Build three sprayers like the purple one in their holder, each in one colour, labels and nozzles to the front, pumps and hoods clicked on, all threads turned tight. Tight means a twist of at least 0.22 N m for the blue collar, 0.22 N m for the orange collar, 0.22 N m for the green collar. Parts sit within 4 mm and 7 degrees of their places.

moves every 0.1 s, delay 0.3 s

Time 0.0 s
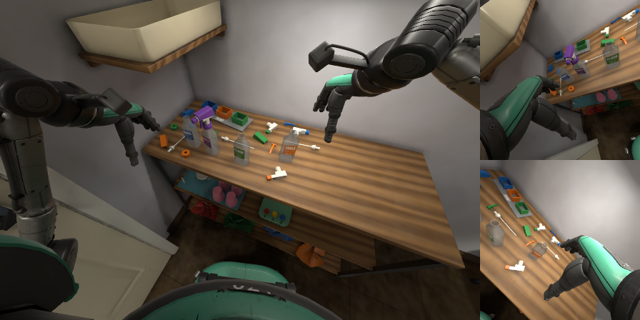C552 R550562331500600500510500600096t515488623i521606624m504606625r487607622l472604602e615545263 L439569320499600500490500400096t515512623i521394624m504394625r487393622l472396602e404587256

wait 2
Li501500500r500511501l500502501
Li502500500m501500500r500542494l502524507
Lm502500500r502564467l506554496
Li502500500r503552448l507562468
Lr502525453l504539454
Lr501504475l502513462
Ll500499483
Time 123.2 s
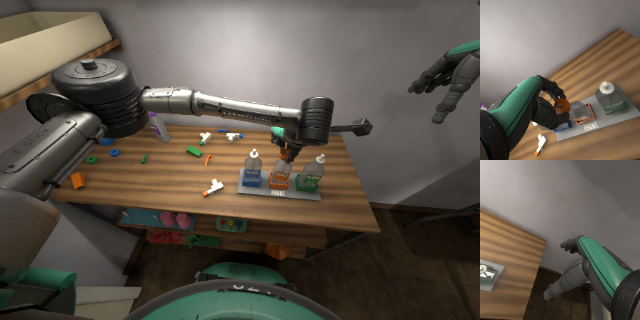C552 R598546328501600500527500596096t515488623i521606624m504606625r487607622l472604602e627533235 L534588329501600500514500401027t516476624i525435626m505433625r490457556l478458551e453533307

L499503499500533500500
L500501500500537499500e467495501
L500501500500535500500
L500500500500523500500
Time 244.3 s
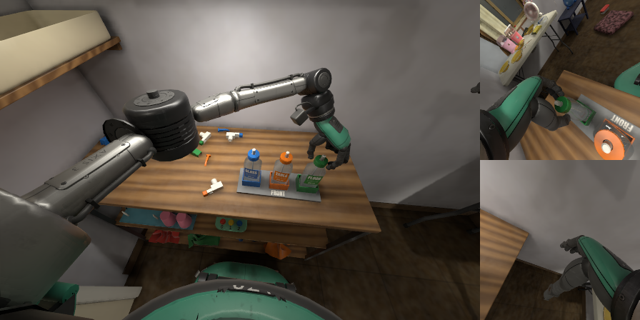C552 R635547328500600500527500596096t515488623i521606624m504606625r487607622l472604602e628529225 L559591324499600501415499553041t515481624i524426625m506426625r490460566l479461560e468541303

Lt499495500i500505500m500505500
L500500500499500500500t499496500i500505500m500505500
Lt500501500i500505500m500501500
Lt501493498i500503499m500503498l500500499
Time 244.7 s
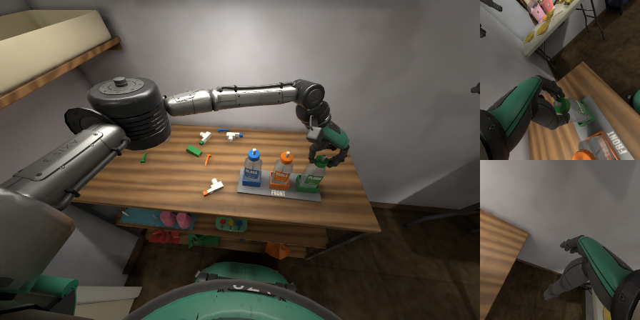C552 R635547328500600500527500596096t515488623i521606624m504606625r487607622l472604602e628529225 L559591324500600501401500517032t515478624i524430625m506430625r490460566l479461560e456538306

Lt502480495i499507498m500508497r500500497l500500497
Lt503470491i498511496m499512495l501500497
L500499500501506500500t502473492r500500497
L500499500501515500500t502473491i498514496m499514495r500500497l501499497
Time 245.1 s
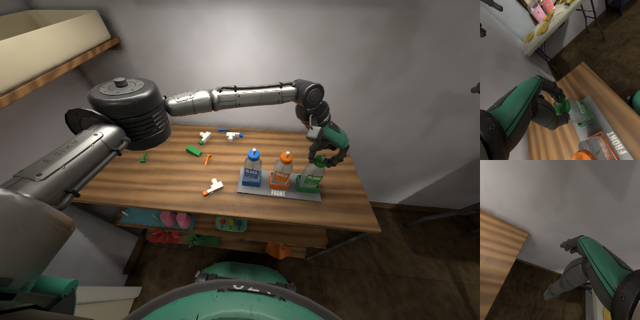C552 R635547328500600500527500596096t515488623i521606624m504606625r487607622l472604602e628529225 L559591324500600500401500517030t515477624i524432625m506432625r490460565l478461559e456538306

L500499500500522500500
L500500500500524500500t502472491i498515496m500515495r500500497
L500500500500523500500t502471489i498516495r500500497l500500498
L500500500500523500500t500471490l500500498
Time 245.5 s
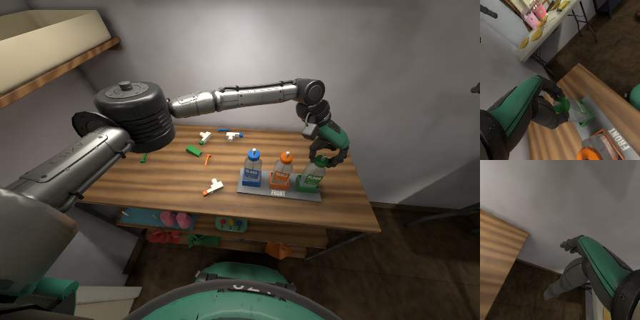C552 R635546328500600500527500596096t515488623i521606624m504606625r487607622l472604602e628529225 L559591324500600501406500534028t516475624i523432625m505432625r490460561l479460555e459540305

L500500499500524501500t497470489r500499497l500500498
L500500499500524501500t494471489l500499498
L500499498500518500500
Lt489471489i499517495m501510496r500499499
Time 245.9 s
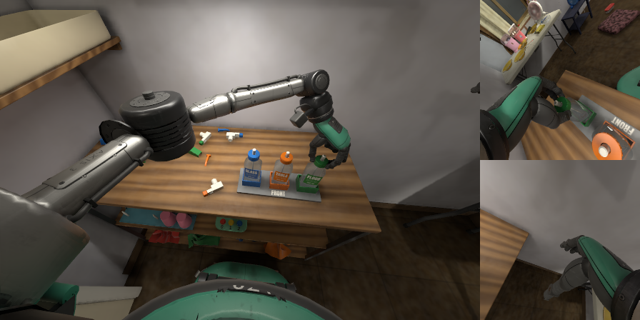C552 R635547328500600500527500596096t515488623i521606624m504606625r487607622l472604602e628529225 L559591324500600500422500563026t523475624i523432625m505435625r490460558l479460553e469542302

hold
Lt486471489r500499499l500499499
Lt491473491i499515495m501508496
Lt493488497i499507498m501504498
